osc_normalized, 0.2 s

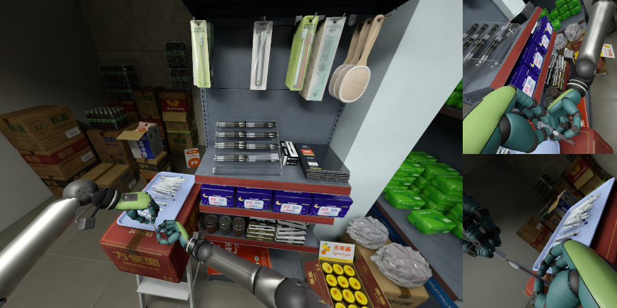R 482 330 868, -27 96 1, 96 27 6, 0, tips 18 36 106, 19 55 108, 7 45 63, -10 43 56, -22 41 51. L 476 324 965, 6 -10 -99, -50 86 -12, 2, tips 15 -38 124, 23 -54 125, 6 -54 125, -10 -43 58, -21 -42 52. Camera 139 6 1473, 84 6 -53, 7 -100 0

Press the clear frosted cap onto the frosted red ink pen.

[0.000, 0.000, 0.000, 0.000, 0.000, 0.000, 0.99, 0.000, 0.000, 0.000, 0.000, 0.000, 0.000, 0.000, 0.000, 0.000, 0.000, 0.000, 0.000, 0.000, 0.000, 0.000, -0.001, 0.003, -0.028, 0.000, 0.000, 0.000, 0.99, 0.000, 0.000, 0.000, 0.000, 0.000, 0.000, 0.000, 0.000, 0.000, 0.000, 0.000, 0.000, 0.000, 0.000, 0.000]
